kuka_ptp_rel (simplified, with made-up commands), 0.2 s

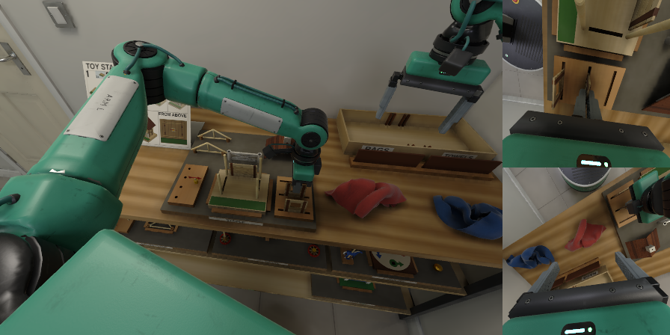R joints 108 26 -90 85 -75 99 -120, 624 -100 314, 1 0 -100, 0 100 0, 110. L joints 99 29 -108 107 93 -74 4, 536 87 79, 0 0 -100, 95 30 0, 4. Torso joints 601. Camera 129 35 572, 62 30 -72, 44 -90 0

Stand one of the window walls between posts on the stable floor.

L: PTP_REL {A1 2.24, A2 1.55, A3 0.54, A4 1.21, A5 2.04, A6 -1.21, A7 2.78}
L: GRIP(0.2)
